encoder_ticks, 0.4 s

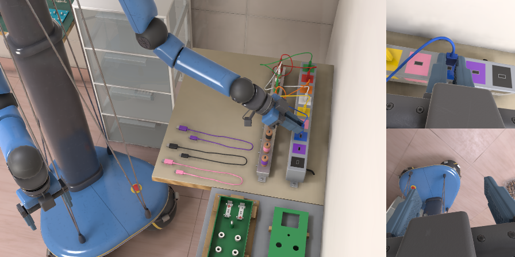R joints 7 4 112 0 -115 -7, 441 -261 221, 0 0 -100, 0 -100 0, 94. L joints 25 11 64 -29 -24 35, 585 505 108, 63 52 -58, 64 -77 0, 15. Torso joints 818. Base. Camera 1222 -356 1387, -51 37 -78, 62 79 -3
2130,2090,3319,2048,738,1966,94,2338,2172,2782,1717,1774,2448,15,818,0,0,2048

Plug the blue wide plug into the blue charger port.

2130,2090,3319,2048,738,1966,94,2336,2176,2767,1698,1784,2470,0,818,0,0,2048
